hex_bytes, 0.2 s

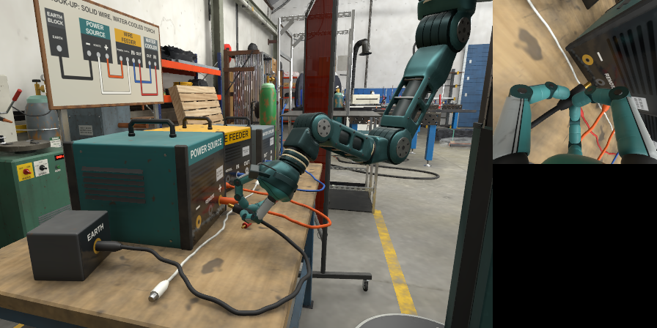R -14 256 672, -68 68 26, -3 -38 92, 12, tips 0 -18 138, 4 2 129, -17 10 138. Base. Camera 344, 0 22 98, 100 1 0

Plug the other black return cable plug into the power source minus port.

8C283C9638AC887739FFF800800800800800800800800800800800800
